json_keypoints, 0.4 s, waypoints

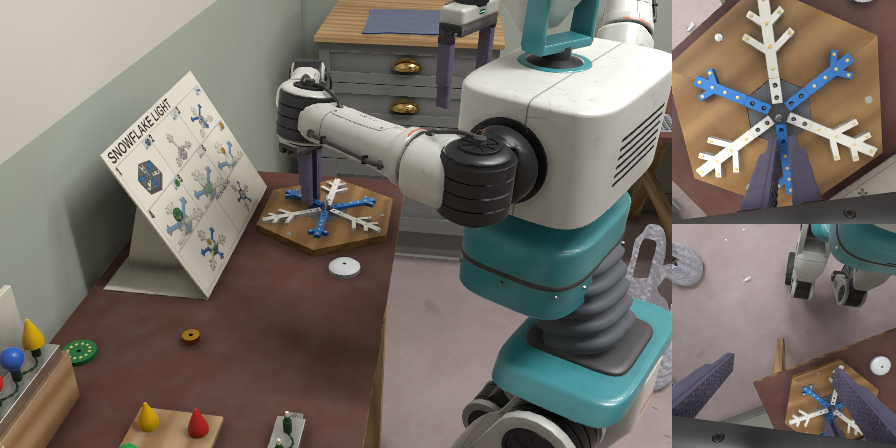R 317 -196 1072, 0 0 -100, 0 100 0, 128. L 552 -23 837, 0 0 -100, 0 100 0, 13. Base. Camera -301 938 1529, 55 -67 -51, -77 -63 0
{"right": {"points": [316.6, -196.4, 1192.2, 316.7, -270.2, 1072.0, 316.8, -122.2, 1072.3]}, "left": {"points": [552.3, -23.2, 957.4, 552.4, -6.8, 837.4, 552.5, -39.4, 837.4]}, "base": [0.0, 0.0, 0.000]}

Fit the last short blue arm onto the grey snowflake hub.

{"right": {"points": [316.8, -197.3, 1192.3, 316.9, -271.1, 1072.1, 317.0, -123.1, 1072.4]}, "left": {"points": [552.3, -23.1, 951.4, 552.4, -13.1, 831.4, 552.5, -33.1, 831.4]}}
